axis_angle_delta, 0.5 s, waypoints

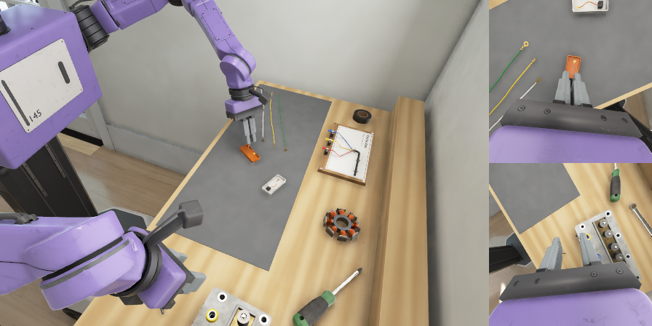R 621 -292 178, 20 42 -88, 90 -44 0, 36. L 587 182 55, 25 -22 -94, -64 -77 0, 9. Camera 752 -468 629, -18 68 -71, 95 29 4

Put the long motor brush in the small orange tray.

right position: 0.0 0.0 0.0; rotation: -0.48 -0.86 0.17 0.1
left position: 0.1 0.0 -2.3; rotation: -0.36 -0.70 0.62 0.3; gripper: 0.0
